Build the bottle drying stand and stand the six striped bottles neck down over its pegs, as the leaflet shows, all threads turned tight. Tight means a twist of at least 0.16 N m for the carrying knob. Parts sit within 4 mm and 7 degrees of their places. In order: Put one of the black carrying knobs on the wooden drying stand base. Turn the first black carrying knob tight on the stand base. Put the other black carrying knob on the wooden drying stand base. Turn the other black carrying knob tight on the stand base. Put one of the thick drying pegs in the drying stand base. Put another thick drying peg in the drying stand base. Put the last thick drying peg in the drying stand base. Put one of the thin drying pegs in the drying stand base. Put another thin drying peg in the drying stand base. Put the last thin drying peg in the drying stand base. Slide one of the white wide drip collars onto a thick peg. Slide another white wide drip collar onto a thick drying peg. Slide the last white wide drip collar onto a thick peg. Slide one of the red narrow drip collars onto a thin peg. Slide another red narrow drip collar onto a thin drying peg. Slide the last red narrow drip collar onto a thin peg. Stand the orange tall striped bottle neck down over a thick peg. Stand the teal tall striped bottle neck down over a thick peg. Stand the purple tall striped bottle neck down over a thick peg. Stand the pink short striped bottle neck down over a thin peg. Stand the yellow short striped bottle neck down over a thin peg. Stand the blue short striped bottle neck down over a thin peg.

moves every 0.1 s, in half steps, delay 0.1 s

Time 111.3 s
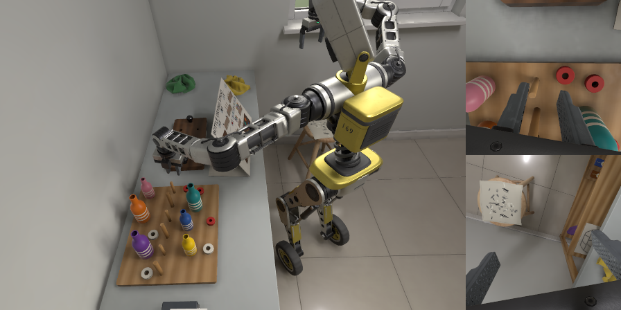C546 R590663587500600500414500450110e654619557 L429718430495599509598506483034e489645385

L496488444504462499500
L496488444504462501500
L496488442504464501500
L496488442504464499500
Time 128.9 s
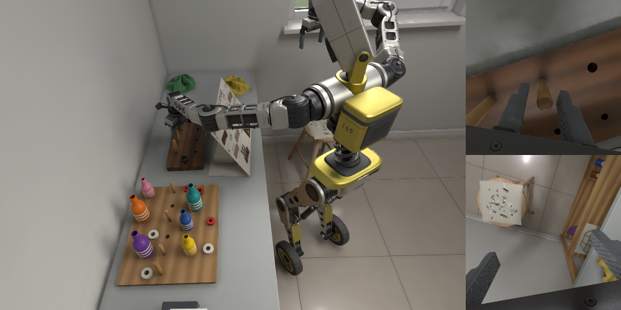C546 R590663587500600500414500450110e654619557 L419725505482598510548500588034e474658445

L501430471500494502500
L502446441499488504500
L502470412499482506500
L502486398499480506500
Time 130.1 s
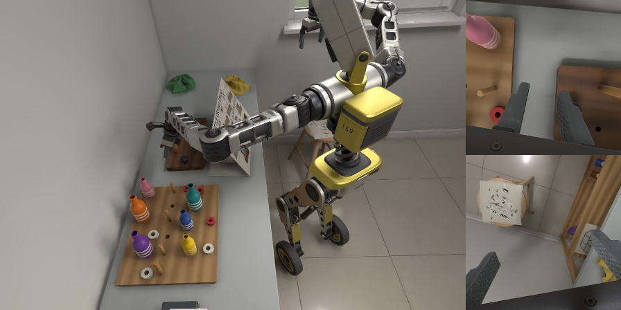C546 R590663587500600500414500450110e654619557 L420711446464593498509506599034e484644392

L503496392499478506500e542484442
L503494392499478506500
L503494392499478508500
L504496389499478508500
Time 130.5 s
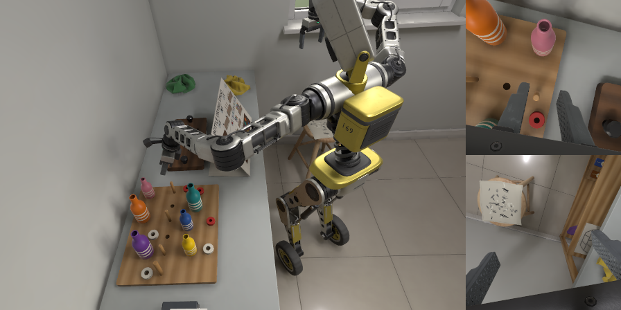C546 R590663587500600500414500450110e654619557 L421710422460591491492506599034e494639380

L505496391499478508500
L505494391497478509500
L505494391497478509500e547488467
L503494392499480508500e542494472
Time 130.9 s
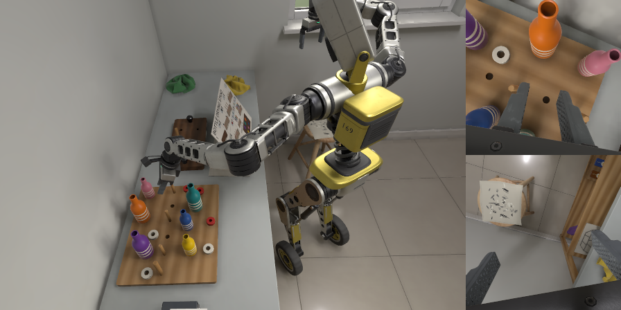C546 R590663587500600500414500450110e654619557 L422709401457589484477506597034e502636374

L503496390499480508500e542496474
L504494389499478508500
L505494391499478508500
L505494391499478508500
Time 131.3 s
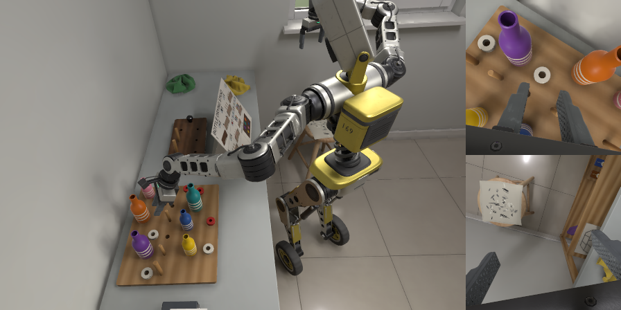C546 R590663587500600500414500450110e654619557 L423708374454586476460504591034e512634367

L504494389497478509500
L505496391497478509500e520510488
L504498396499478508500
L505506402499480508500
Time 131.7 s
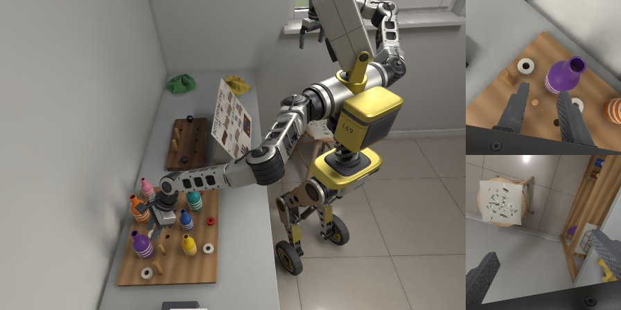C546 R590663587500600500414500450110e654619557 L424707350454583468445502583034e517636365

L504516412499484506500
L502530445499490504500
L500538478
L501526496
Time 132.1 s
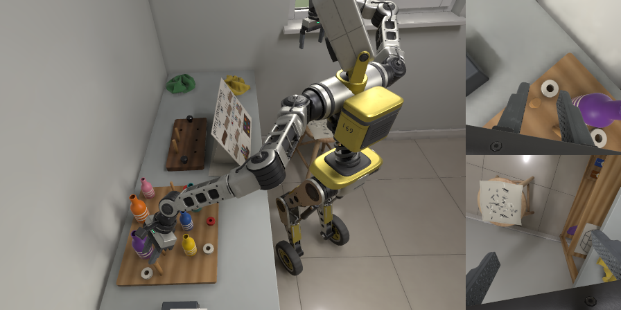C546 R590663587500600500414500450110e654619557 L425713338454581464438500579034e516639365

L500508500500498500500
hold
L500500500500500500500
L500504500
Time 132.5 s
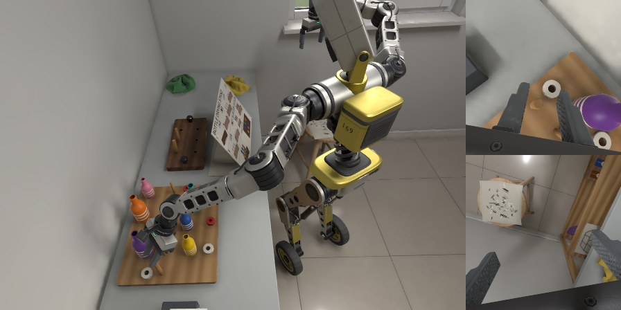C546 R590663587500600500414500450110e654619557 L425714337454581463438500578034e516640365

L502516502
L501530506e498518500
L501540504
L500546502
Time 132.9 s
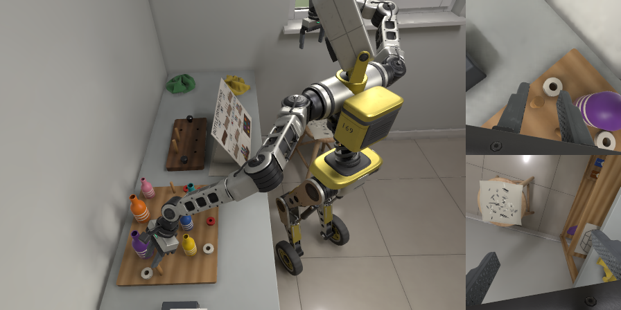C546 R590663587500600500414500450110e654618557 L425720338454581463438500578034e515643365

L502546500
L500544502
L500534500
L500522500
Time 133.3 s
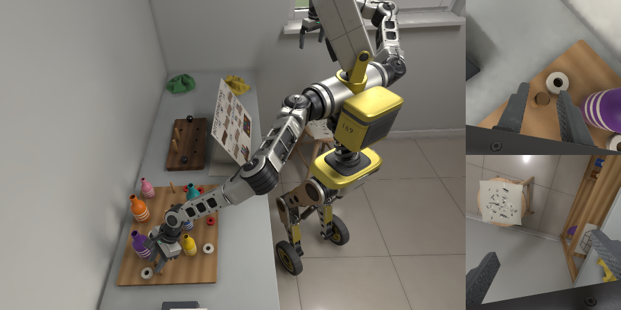C546 R590663587500600500414500450110e654619557 L425728338454581463438500578034e513646366

L502510500
L500504500
hold
L500500500500500500466
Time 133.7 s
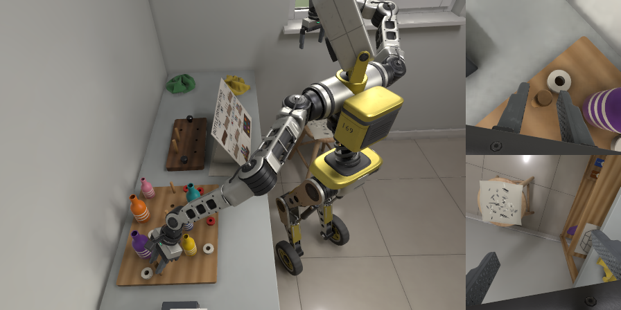C546 R590663587500600500414500450110e654619557 L425731338454581463438500578034e511648367

hold
hold
hold
L500496500
L500476500
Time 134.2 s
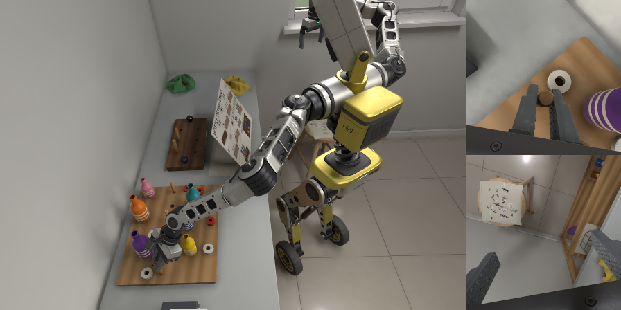C546 R590663587500600500414500450110e654619557 L425730338454581463438500578015e512648367

L500450502
L499428504500502500500
L500416510e525464489
L497414529502506498500
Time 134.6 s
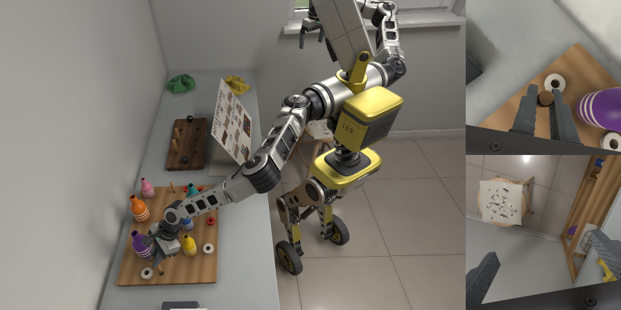C546 R590663587500600500414500450110e654619557 L425718339454581464438500579015e516640365

L495420550504512497500
L491438575503518495500
L489456596503524495500
L489470608505526495500e498490502
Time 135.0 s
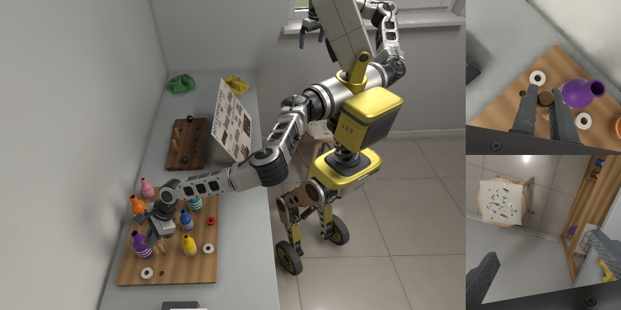C546 R590663587500600500414500450110e654619557 L424704349453582469445500584015e518634364

L490478612507526495500
L490482614507528495500
L492484613505528493500
L492482613505528493500
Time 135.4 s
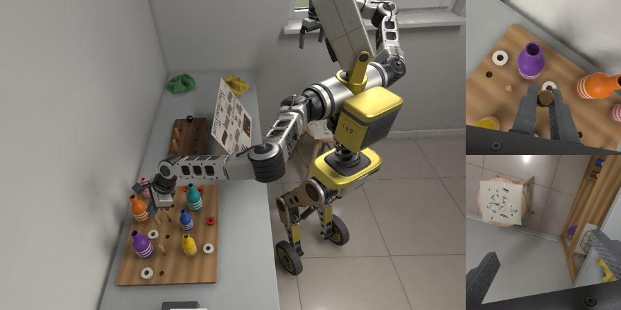C546 R590663587500600500414500450110e654619557 L422698376451586484465498594015e515631366

L494482615505526495500e472506513
L496482614505526495500e472510513
L498482614505528495500e465508519
L500482614505528495500e463508521
